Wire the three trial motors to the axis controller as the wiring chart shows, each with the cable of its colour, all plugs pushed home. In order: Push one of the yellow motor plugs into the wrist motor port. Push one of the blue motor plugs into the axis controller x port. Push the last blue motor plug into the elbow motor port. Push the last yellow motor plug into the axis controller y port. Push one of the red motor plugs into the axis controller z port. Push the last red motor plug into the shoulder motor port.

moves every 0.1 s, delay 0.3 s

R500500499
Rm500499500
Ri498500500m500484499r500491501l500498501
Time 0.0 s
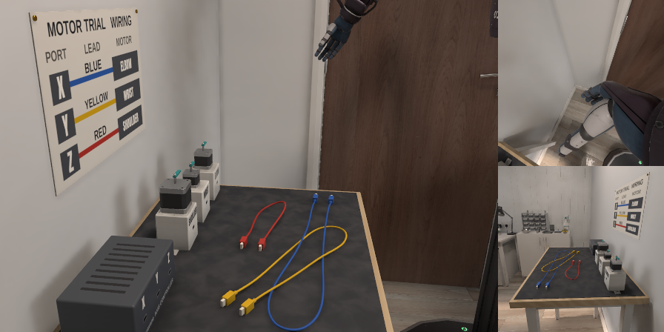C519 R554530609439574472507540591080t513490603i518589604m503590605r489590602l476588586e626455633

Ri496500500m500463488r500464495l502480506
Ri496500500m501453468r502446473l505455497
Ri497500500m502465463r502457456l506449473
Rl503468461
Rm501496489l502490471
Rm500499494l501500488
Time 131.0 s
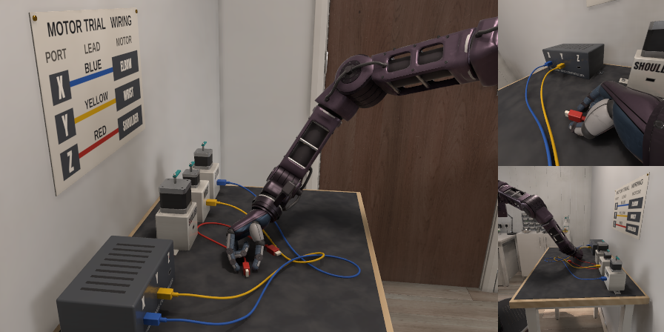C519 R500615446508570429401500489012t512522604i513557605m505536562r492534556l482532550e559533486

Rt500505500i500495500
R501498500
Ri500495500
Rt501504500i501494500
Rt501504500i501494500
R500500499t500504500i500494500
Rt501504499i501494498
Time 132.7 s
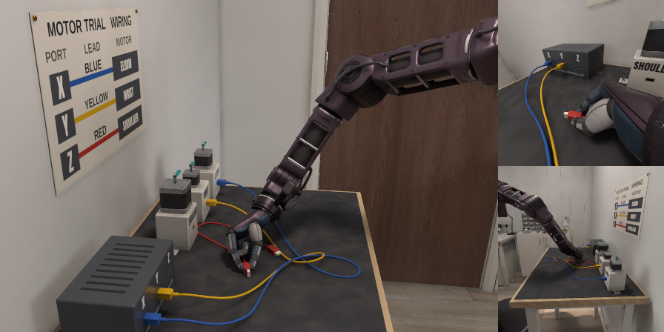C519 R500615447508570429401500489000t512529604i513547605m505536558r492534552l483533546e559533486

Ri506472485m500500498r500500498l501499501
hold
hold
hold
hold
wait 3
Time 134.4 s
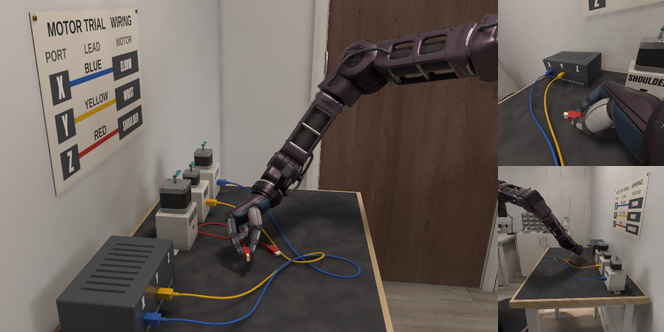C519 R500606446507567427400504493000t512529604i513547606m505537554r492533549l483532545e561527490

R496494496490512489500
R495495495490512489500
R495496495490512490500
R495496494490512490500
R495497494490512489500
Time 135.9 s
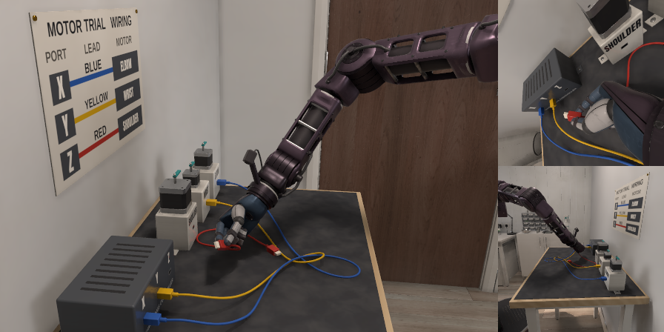C519 R490599438477523406432566533000t512529604i513547606m505537554r492533549l483532545e559526489

R495501493491512489500
R494501493490512489500
R495502493490512489500
R495502493491512490500
R495502493491512490500
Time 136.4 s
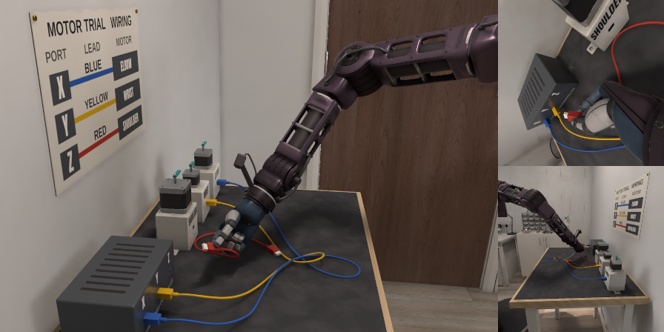C519 R486599435459513410455583532000t512529604i513547606m505537554r492533549l483532545e558527487

R495502493490512490500
R495503493490512489500
R495504493490512489500
R495505494490512489500
R496506494490512489500
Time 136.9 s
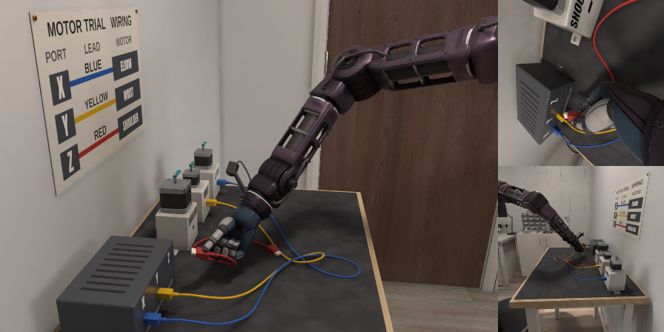C519 R482601433443507418478595524000t512529604i513547606m505537554r492533549l483532545e556529485

R495506495491512489500
R495509496491512489500
R494512496492511491500
R494513497493509493500
R497508499496505496500
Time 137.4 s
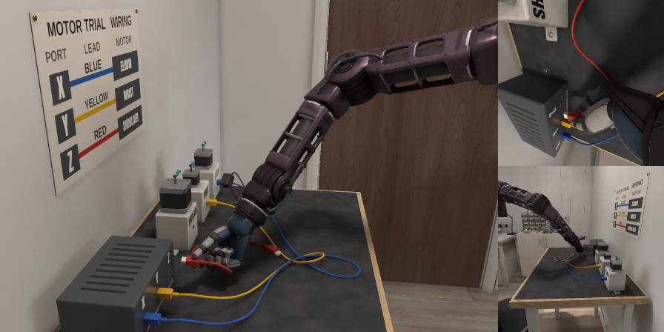C519 R478604431427507432501600509000t512529604i513547606m505537554r492533549l483532545e553530480

R500503499
hold
hold
hold
R501499499
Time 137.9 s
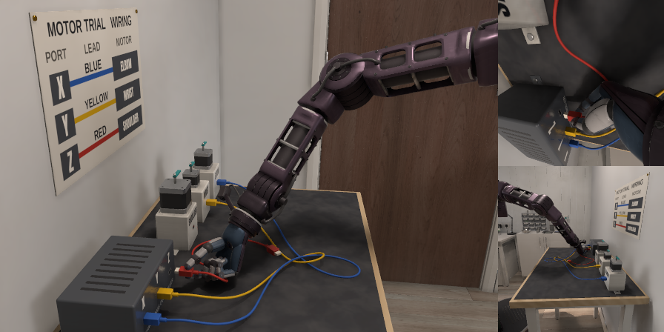C519 R476608430421508439510599500000t512529604i513547606m505537554r492533549l483532545e549531474

hold
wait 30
R498501500497500498500
R495502501496498496500
R495500501497497496500
R497499501
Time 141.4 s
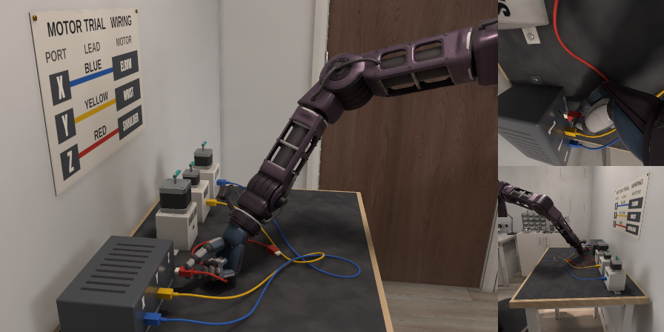C519 R476609430421508439510599500000t512529604i513547606m505537554r492533549l483532545e549531474

R498499501e500502498
R497499500500501500500e500503498
R497499500499501499500e499503497
R497499499498500498500e498502495
hold
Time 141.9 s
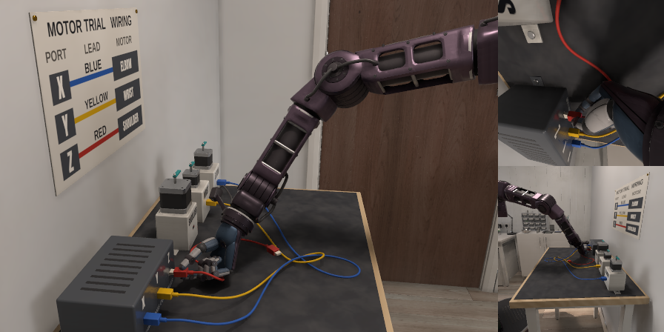C519 R473609431423509436515599496000t512529604i513547606m505537554r492533549l483532545e546529468

hold
hold
R498499500499500501500
R496499501499500502500
R494499501498500501500
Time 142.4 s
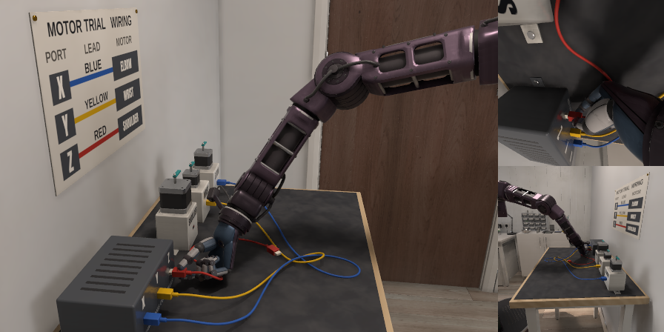C519 R473609431423509436517598494000t511529604i513547606m505537554r492533549l483532545e545530467

R493498501497500500500e500506496
R491497501497501499500
R489496501497501498500
R489495499497501498500
R490495500497501499500
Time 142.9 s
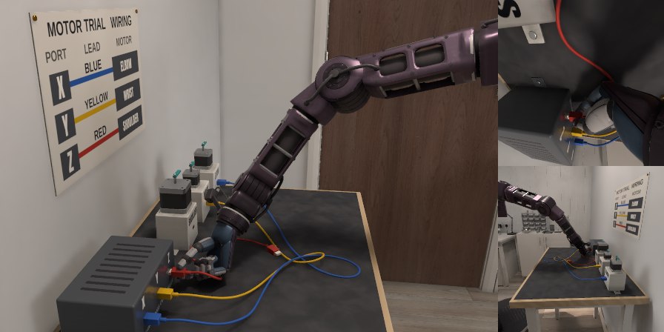C519 R472609431424507435517598491000t509530604i513548606m505537554r492533549l483532545e545532466

R491495500498501500500
R492496500
R496498499502501503500
R500499499505501505500e504499510
R502500499506501506500
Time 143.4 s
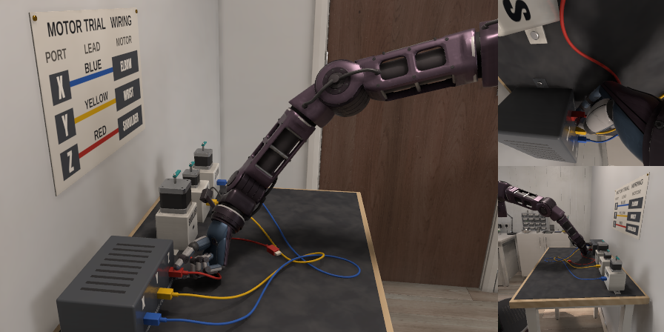C519 R470609432424508435520597487000t507533603i513550606m505537554r492533549l483532545e544533464

R503501499505500505500
R503500499
hold
hold
hold
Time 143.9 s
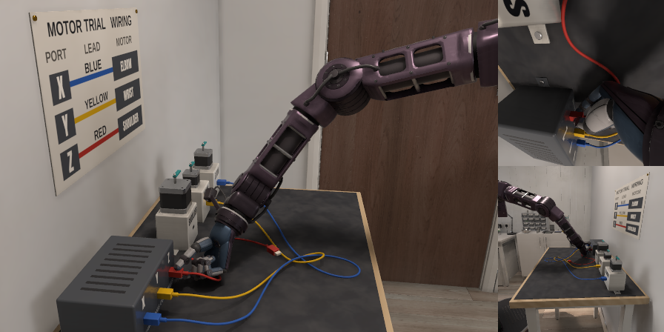C519 R471609431423507436514599494000t509531604i513549606m505536554r492533549l483532545e546533467

hold
hold
R503499500
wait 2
Rt504506498i503484493m500500506r499500505l499501504
Rt504487501i499512499
Rt504486500i498514498m500500505
Rt504486500i498516498m500500504r500500502
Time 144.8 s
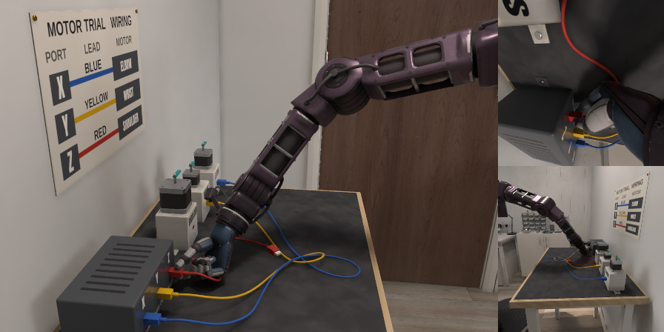C519 R471609431423507436514599494000t510531604i513548606m505536554r492533549l483532546e546532468

Rt500496500i499506500m500500502r500500502l500500501
Rt499502500i500499501m500500502
hold
Ri500497501
Ri500498500
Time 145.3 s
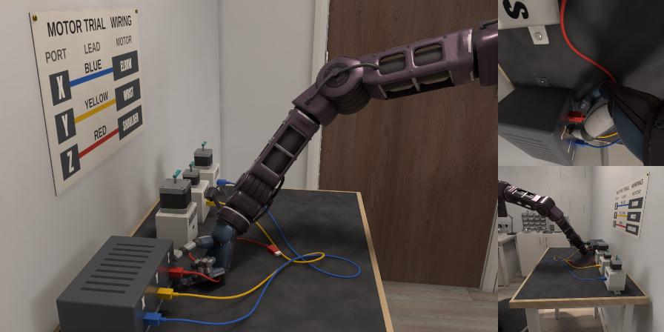C519 R471609432423507436513599494020t514516604i513562604m505536561r491533555l482533550e546532468

hold
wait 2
R503499502
R507498512
R512495521
R515482521
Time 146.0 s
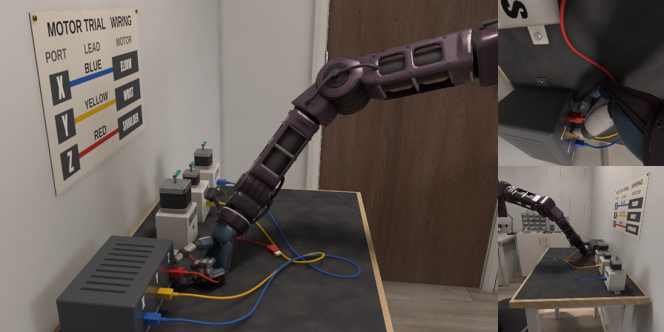C519 R471609432424507436513599494015t513520604i513559605m505536562r491533555l482533550e547532468

R517468514
R520463504
R521467497
R521476493
R519486492
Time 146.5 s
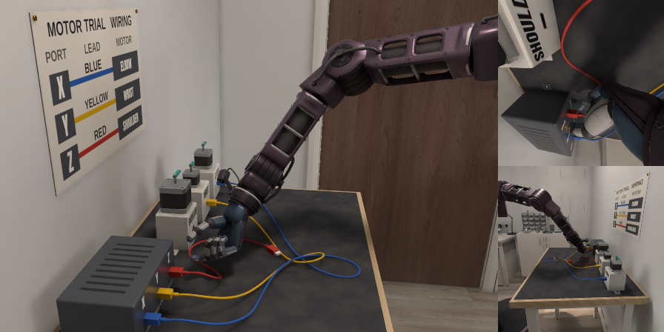C519 R478600440423507436513599494015t513520604i513559605m505536562r491533555l482533550e551525479

R513494495
hold
hold
hold
hold
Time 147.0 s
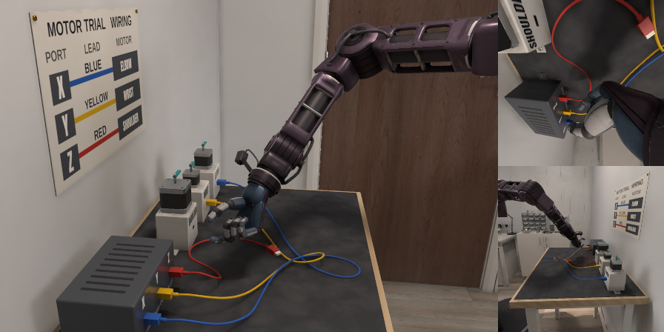C519 R486591438423507436513599495015t513520604i513559605m505536562r491533555l482533550e558519490

R501500498
R500500498
R500500498
hold
hold
hold
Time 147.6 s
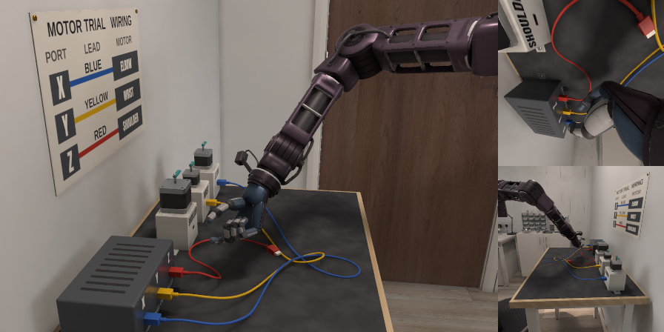C519 R486592437423507436513599494015t513520604i513559605m505536562r491533555l482533550e558519490

R501497499
R501491499e500492500
R501482499e501484501
R501476500e500478501
R501477500e500478500
R500479499e499480499
R501484499e499483498
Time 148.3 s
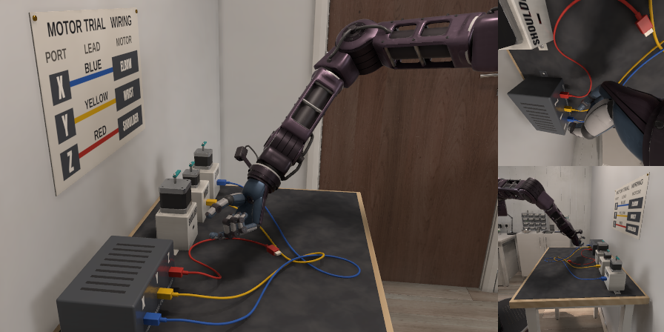C519 R486588437424507436513599494015t513520604i513559605m505536562r491533555l482533550e559515490

R501491499e499490498
hold
hold
hold
hold
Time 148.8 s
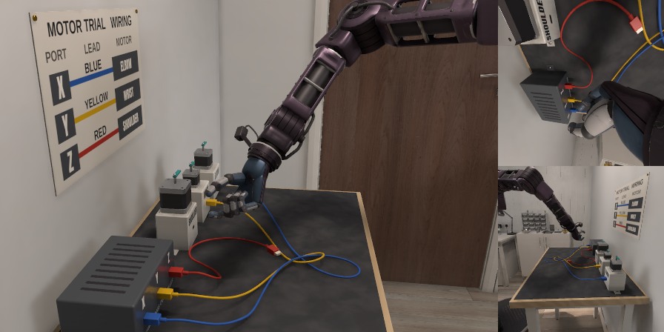C519 R486579437423507436513599494015t513520604i513559605m505536562r491533555l482533550e558506490

R501499499
R501499497
R503499494500499500500 B501498497
R505500489500498500500 B503495494
R506500484500498500500 B504492490
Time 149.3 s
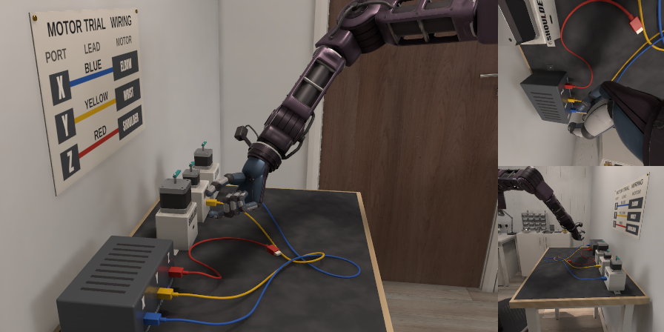C519 R486579437423507436513599494015t513520604i513559605m505536562r491533555l482533550e558506490

R507501480500498500500 B505491488
R509500476500497500500 B506489486
R511499473501496501500 B507488484
R511500472500496501500 B507488484
R512500473500497500500 B507488484
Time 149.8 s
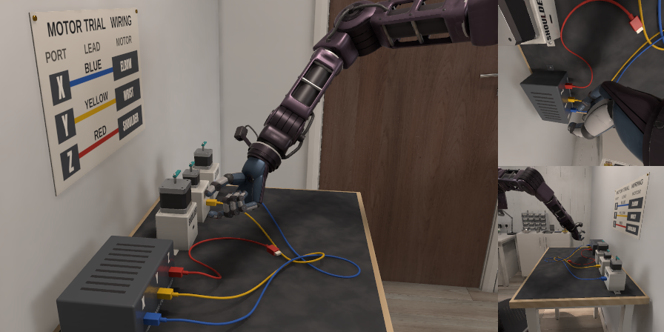C519 R486579437423507436514599494015t513520604i513559605m505536562r491533555l482533550e558508494

R511499474500497500500 B506488484
R510499476500497500500 B505489486
R508500480500497500500 B505491488
R506500485 B504493491
R504499490500499500500 B502496495
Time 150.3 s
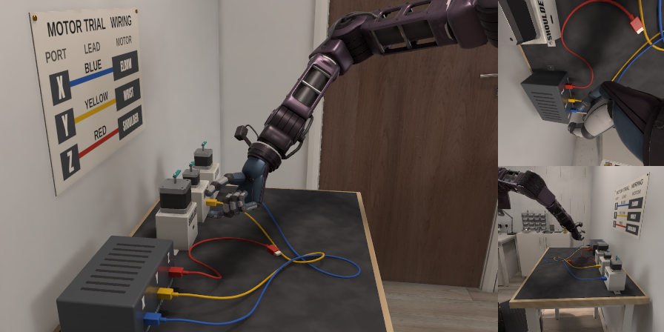C519 R486579437423507436513599495015t513520604i513559605m505536562r491533555l482533550e556513502

hold
R503499498
hold
hold
hold
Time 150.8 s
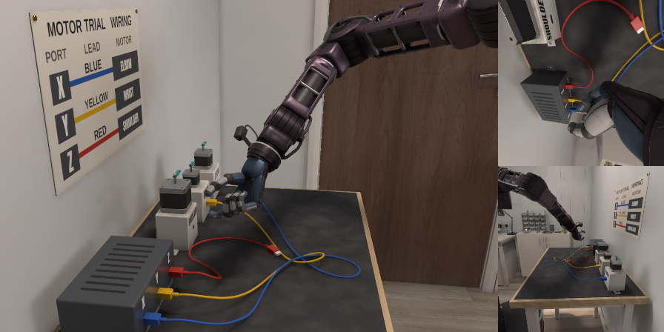C519 R486579437424507436513599495015t513520604i513559605m505536562r491533555l482533550e555515505

hold
hold
R502499500497505495500
R504499501495511490500
R505499502494513488500
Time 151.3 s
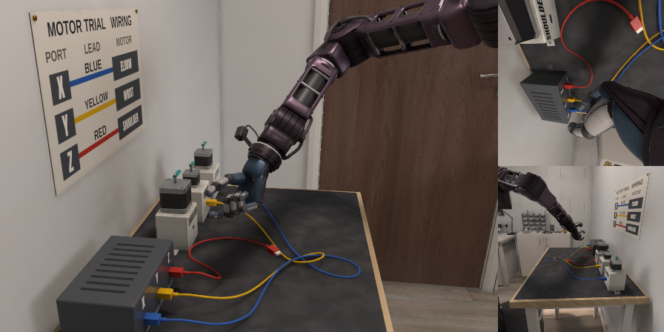C519 R486579437424507436513599495015t513520604i513559605m505536562r491533555l482533550e555515505

R505499502493514487500
R504499503493514487500
R504499503493514487500
R504498504493513488500
R505499504493513487500
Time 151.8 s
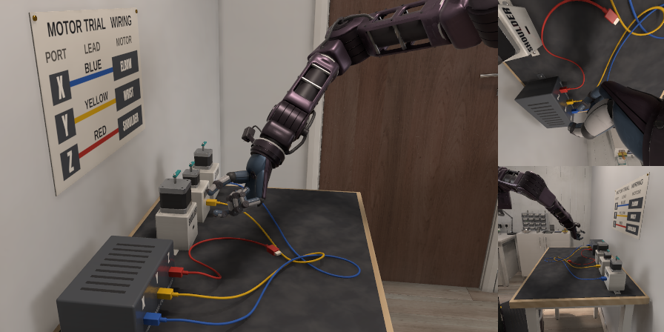C519 R487579439414516451529594481015t513520604i513559605m505536562r491533555l482533550e555514505

R505499504493514487500
R505499504493514487500
R505500505493513488500
R505499505493513488500
R505500506494514487500
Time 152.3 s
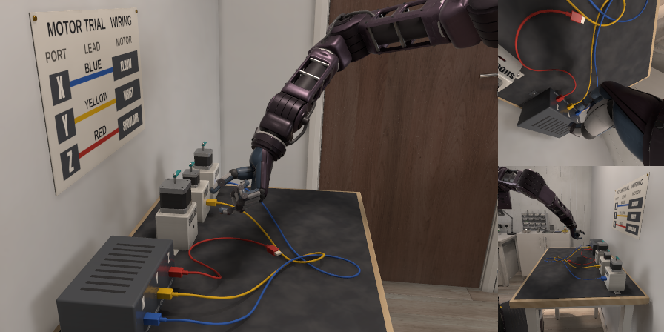C519 R489579442410532470542582461015t513520604i513559605m505536562r491533555l482533550e556513506

R505500506494514487500
R505500506493513487500
R504499506493513488500
R504500506493514488500
R505501506493514487500
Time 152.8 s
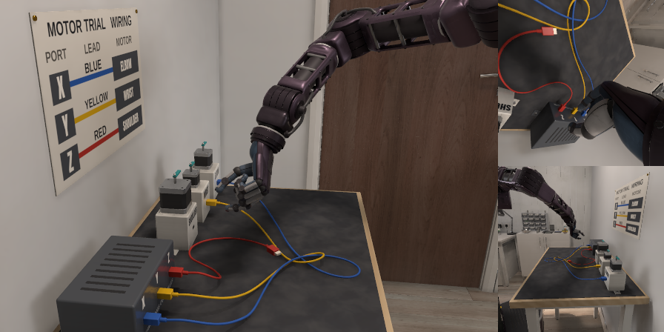C519 R492580446414550487547565441015t513520604i513559605m505536562r491533555l482533550e557511507

R505501507493513487500
R505501507494513487500
R504501507494513487500
R504501507493514487500
R504502508493514488500
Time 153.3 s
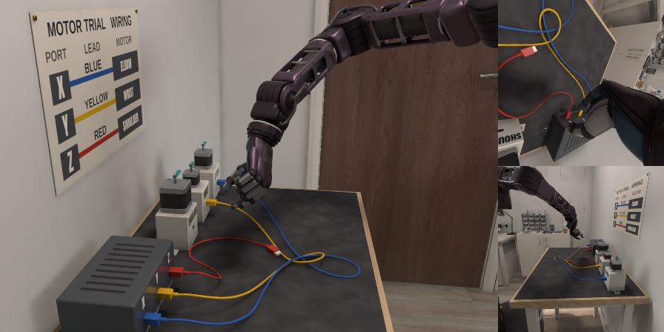C519 R494581450426567499543546423015t513520604i513559605m505536562r491533555l482533550e557510508

R505502507493514488500
R505502507493513488500
R504502507493513487500
R504503508493513487500
R504504508493513487500
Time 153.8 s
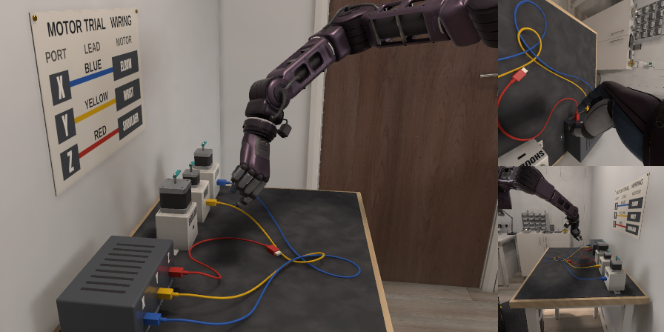C519 R496582455444583506530527409015t513520604i513559605m505536562r491533555l482533550e558509509

R504504508494514487500
R504504508494514487500
R504504507493514488500
R504504508493513488500
R504505508493513487500
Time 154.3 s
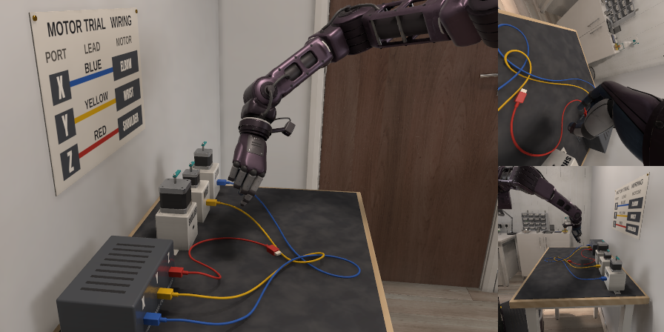C519 R499584459467594506511510401015t513520604i513559605m505536562r491533555l482533550e559509509

R504506508493514487500
R504506507494514487500
R504506507494513487500
R504507507493513487500
R503507508493514488500
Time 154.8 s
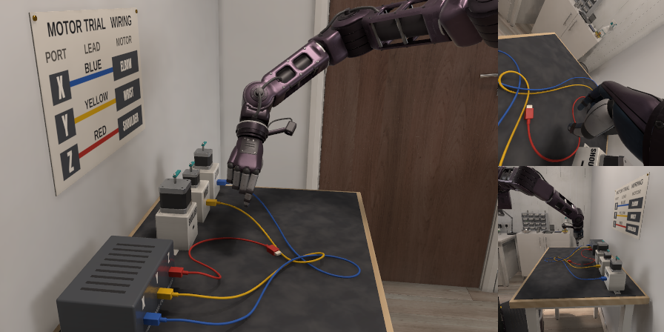C519 R501587464490599499488498401015t513520604i513559605m505536562r491533555l482533550e559511509

R503507507493514488500
R504508506493513488500
R504509506493513487500
R504509507494514487500
R504509506494514487500
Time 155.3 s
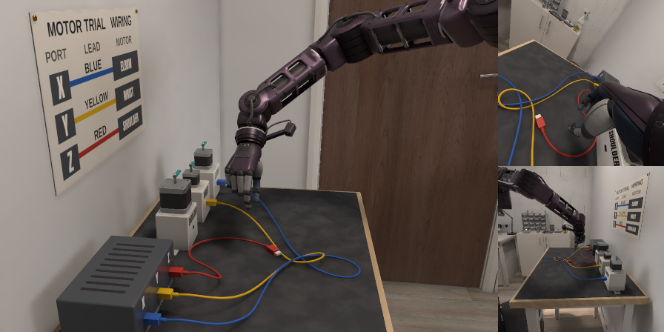C519 R504591467511598486463491408015t513520604i513559605m505536562r491533555l482533550e558513508

R504510505493513487500
R503511504493513488500
R504511504493514488500e497510494
R504511503494514488500
R503512502494513488500
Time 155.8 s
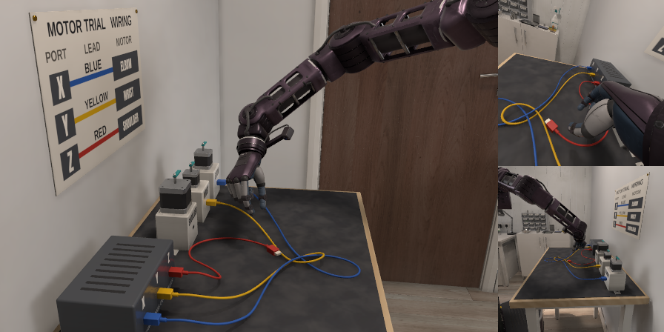C519 R506596470529591470440492420015t513520604i513559605m505536562r491533555l482533550e558518506

R505514500494512488500
R505513498495510490500
R503508498497506494500
R502503499
R501500499500501500500
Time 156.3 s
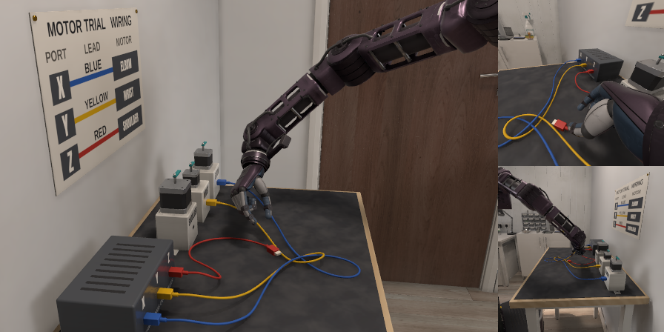C519 R508602471538579452422500437015t513520604i513559605m505536562r491533555l482533550e557525503

hold
hold
R506502492
R511505486
R512510485
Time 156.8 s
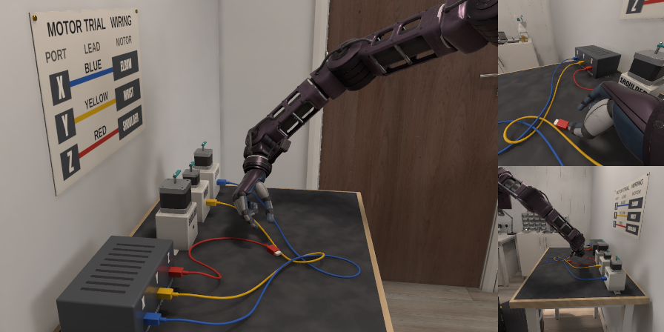C519 R508604471539577449420501441015t513520604i513559605m505536562r491533555l482533550e557527502

R510516488
R507519492
R503518496
R501515497
R501511498
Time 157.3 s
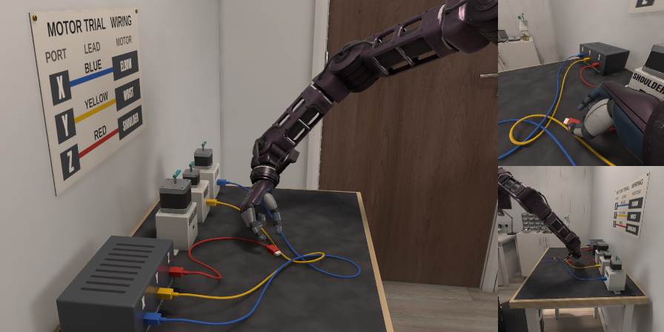C519 R513609465539577449420501440015t513520604i513559605m505536562r491533555l482533550e558528502

R501506499
hold
hold
hold
Rt500504500i500495500
